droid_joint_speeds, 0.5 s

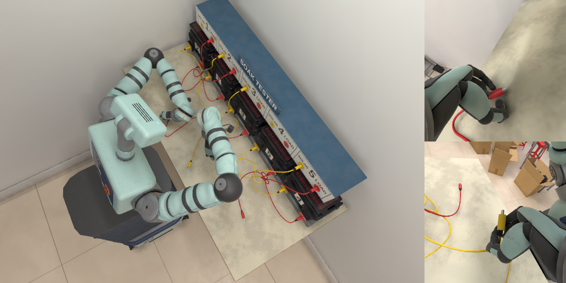R joints 142 53 -99 111 -97 125 7, 442 -129 160, 40 -10 -91, -79 -55 -28, 0, tips 15 34 88, 16 42 89, 6 37 56. L joints 103 57 -86 128 -115 131 15, 355 195 1, 11 15 -98, 82 -57 0, 12, tips 14 -22 90, 14 -57 92, 5 -36 62. Torso joints 110. Base. Camera 207 -456 1265, 20 32 -93, 87 -49 2

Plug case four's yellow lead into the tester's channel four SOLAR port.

[-0.43, 0.09, -0.03, 0.10, 0.23, -0.21, 0.72, 1.00, 0.002, 0.007, -0.005, 0.002, -0.007, -0.005, 0.000, 0.003, -0.008, 0.00, 0.00, 0.00, 0.00, 0.00, 0.00, 0.00, 0.85, 0.000, 0.000, 0.000, 0.000, 0.000, 0.000, 0.000, 0.000, 0.000, 0.001, 0.000, 0.000, 0.000]
